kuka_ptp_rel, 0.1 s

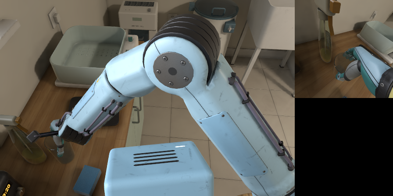R joints -62 38 14 109 -111 19 150, 435 582 897, -18 29 -94, 85 53 0, 69, tips 15 8 126, 21 92 126, 4 92 125, -12 91 122, -27 94 107. Torso joints 599. Camera 62 223 1598, 66 8 -75, 10 -99 -1

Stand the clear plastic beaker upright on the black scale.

PTP_REL {A1 -0.60, A2 -1.32, A3 -1.13, A4 -0.37, A5 4.67, A6 -1.17, A7 -4.46}
GRIP(53.0)
SET_thumb({thumb_x 0.1, thumb_y 1.3, thumb_z -0.2})
SET_index({index_x 0.2, index_y -2.4, index_z -0.1})
SET_middle({middle_x 0.0, middle_y -1.3, middle_z 0.0})
SET_ring({ring_x 0.0, ring_y -1.4, ring_z 0.0})
SET_little({little_x 0.4, little_y -1.1, little_z 0.9})
